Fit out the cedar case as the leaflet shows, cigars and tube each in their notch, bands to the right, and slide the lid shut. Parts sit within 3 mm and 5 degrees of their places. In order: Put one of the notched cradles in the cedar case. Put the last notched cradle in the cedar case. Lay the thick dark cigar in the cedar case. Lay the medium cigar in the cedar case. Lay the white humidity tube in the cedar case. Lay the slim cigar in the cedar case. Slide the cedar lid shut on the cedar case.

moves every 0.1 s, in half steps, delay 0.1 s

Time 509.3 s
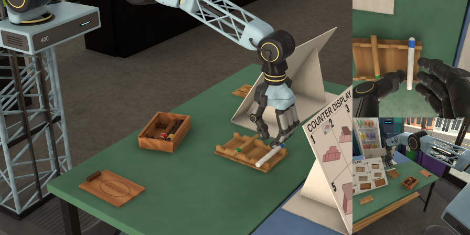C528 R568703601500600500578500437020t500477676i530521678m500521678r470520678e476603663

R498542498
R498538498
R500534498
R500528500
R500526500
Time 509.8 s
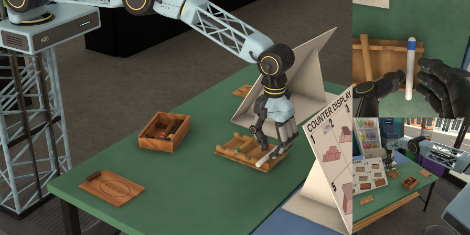C528 R568713600500600500578500438020t500477676i530521678m500521678r470520678e476610662

R500514500
R500506500
hold
Rt500501500i500498500m500497500r500498500
Rt500504500i500495500m500494500r500495500
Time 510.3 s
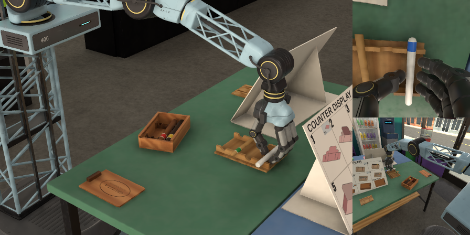C528 R568715600500600500578500438020t500477676i530520678m500520678r470520678e476612662

Ri500495500r500495500
Rt500504500i500495500m500494500r500495500
Rt500499500i500495500m500494500r500495500
Ri500499500m500499500r500495500
Rt500505498i500498499m500497498r500498499
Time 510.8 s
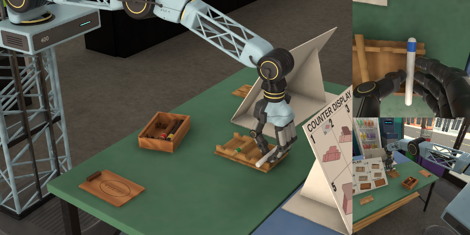C528 R568714600500600500578500438013t500478676i530515679m500514679r470514679e476612662

Rt500513496i500496498m500495497r500497498
Rt500519493i500493497m500492497r500494497
Rt500519493i500492497m500491497r500492497
hold
Rt500517493i500491497m500490496
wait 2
R500484500
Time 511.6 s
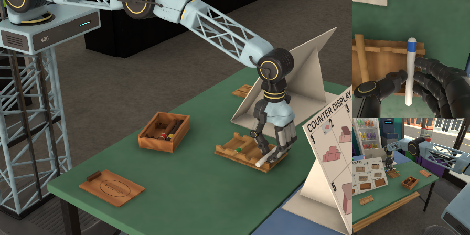C528 R568715600500600500578500438010t500481676i530514678m500514678r470514678e476612662

R498464500
R494444501500504500500
R485438507500512502500
R471452514500528502500
R454474522500544502500
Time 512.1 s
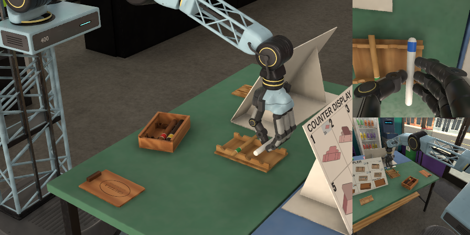C528 R565703602500600500572500430010t500481676i530514678m500514678r470514678e476596665

R437486529502558500500
R429488534502568500500
R419486537504576500500e490404547
R410486543504586500500e487408553
R402486544504592502500
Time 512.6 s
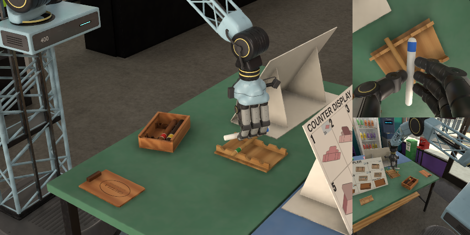C528 R546700611501600502516502401010t500481676i530514678m500514678r470514678e473569676

R398486548504596502500
R398486548504596500500
R400488548504596500500
R400490548504596498500
R400492548502596498500
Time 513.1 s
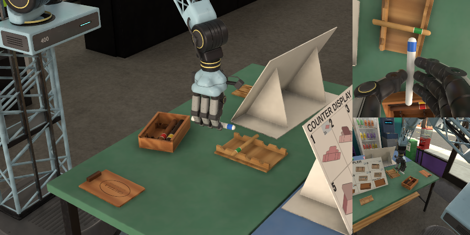C528 R520697623504600503435505424010t500481676i530514678m500514678r470514678e466549689

R398492548502594500500
R399492550502594500500e481454559
R402494548502592498500e481458557
R410494543502586498500
R421496537500576498500
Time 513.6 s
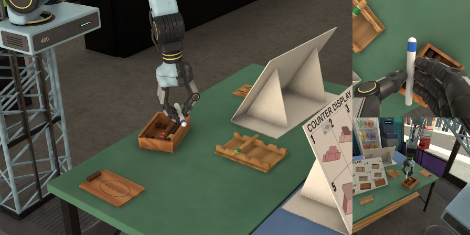C528 R494695636508600500400508498010t500481676i530514678m500514678r470514678e460535702

R437508529500560500500
R454518524500544500500
R475528514502524502500
R490530505500510502500
R498520500
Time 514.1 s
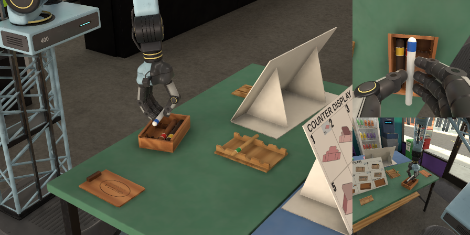C528 R484700641508600497406509533010t500481676i530514678m500514678r470514678e460535705

hold
hold
hold
R503512508504500498500
R507524515506500497500
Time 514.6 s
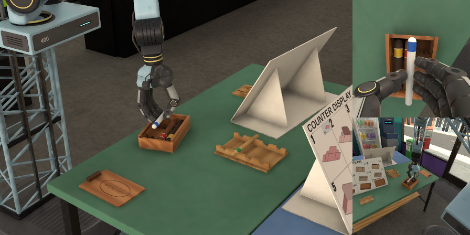C528 R484701641508600496406509533010t500481676i530514678m500514678r470514678e460535705

R505536510
R502538502
R498534500
R500526500
hold
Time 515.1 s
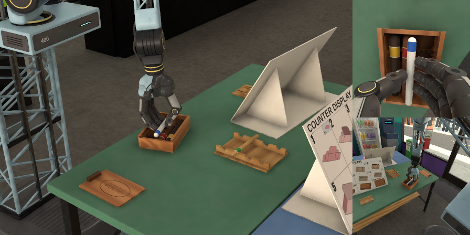C528 R485709643509600499406509533010t500481676i530514678m500514678r470514678e463539699

hold
R498500500
hold
R500500500t500513495i500493497m500493497r500493497
R500496502t500504498i500498499m500498499r500498499
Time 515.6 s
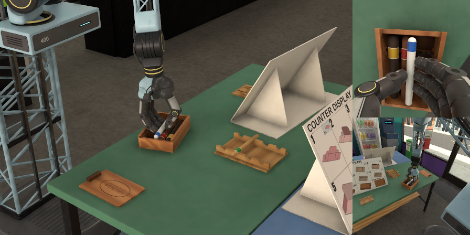C528 R485710643509600499406509533010t500481676i530514678m500514678r470514678e463540698

R500494502502500502500t500499500i500501500m500501500r500501500
R498494500503500508500
R498496500505500516500i500501500m500501500r500501500
R496498504506498525500t500499500i500501500m500501500r500501500
R494498503506498529500t500498500i500502500m500502500r500502500
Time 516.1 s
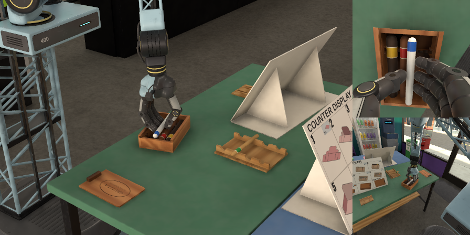C528 R484709643502600502406501533014t500479676i530516678m500516679r470516678e466543703

R492498503506500527500
R494498501504500522500t500499500i500503500m500503500r500503500
hold
R500500500
Rt500501500
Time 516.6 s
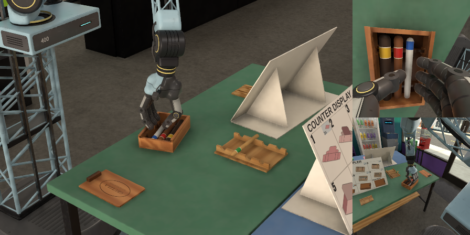C528 R482709644484599506407483532018t500478676i530519678m500519679r470519678e475553713

hold
R500498500
R500484500
R500468500
R502452494500494500500
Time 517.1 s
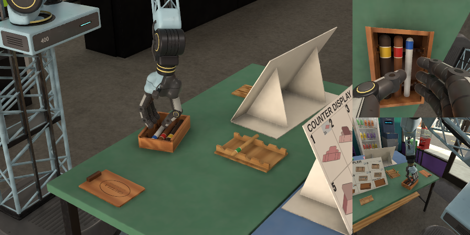C528 R482707644484599505407483532018t500478676i530519678m500519679r470519678e474552714

R507444483500484500500
R517458461500466500500
R529478440500446498500
R539490419500428496500
R546490408501416494500
